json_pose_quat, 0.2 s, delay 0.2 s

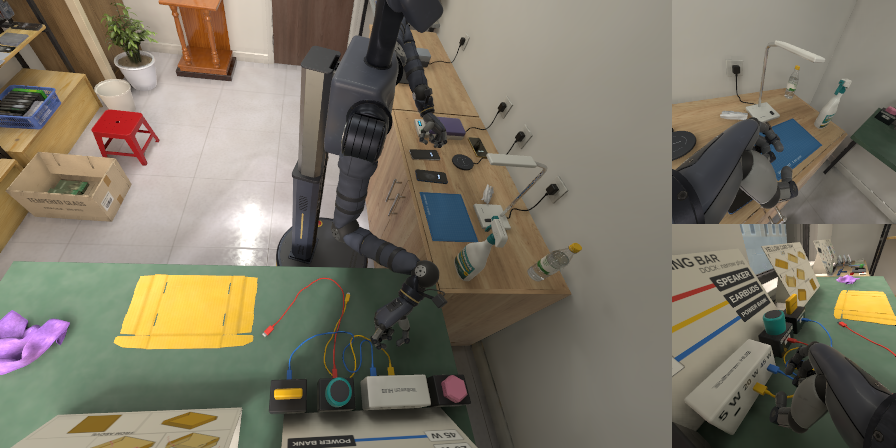R 291 -613 86, 28 -61 -74, -90 -43 1, 15, tips 17 25 106, 17 68 108, 6 43 74, -10 40 66, -21 39 59. L 328 180 160, -9 -76 -64, -99 11 0, 13, tips 18 -27 106, 17 -67 108, 6 -44 74, -10 -40 66, -21 -39 60. Base. Camera 86 -864 917, -3 59 -81, 96 23 13
{"right": {"position": [0.291, -0.613, 0.086], "rotation": [0.195, 0.791, -0.496, 0.302], "gripper": 0.015, "thumb": [0.017, 0.025, 0.106], "index": [0.017, 0.068, 0.108], "middle": [0.006, 0.043, 0.074], "ring": [-0.010, 0.040, 0.066], "little": [-0.021, 0.039, 0.059]}, "left": {"position": [0.328, 0.180, 0.160], "rotation": [0.316, 0.604, -0.675, 0.282], "gripper": 0.013, "thumb": [0.018, -0.027, 0.106], "index": [0.017, -0.067, 0.108], "middle": [0.006, -0.044, 0.074], "ring": [-0.010, -0.040, 0.066], "little": [-0.021, -0.039, 0.060]}, "base": [0.000, 0.000, 0.000]}

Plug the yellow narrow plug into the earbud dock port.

{"right": {"position": [0.273, -0.600, 0.089], "rotation": [0.157, 0.845, -0.364, 0.359], "ring": [-0.010, 0.040, 0.065]}, "left": {"position": [0.327, 0.179, 0.160], "thumb": [0.017, -0.027, 0.106], "index": [0.017, -0.067, 0.107], "middle": [0.006, -0.044, 0.075], "ring": [-0.010, -0.041, 0.065], "little": [-0.021, -0.039, 0.059]}}
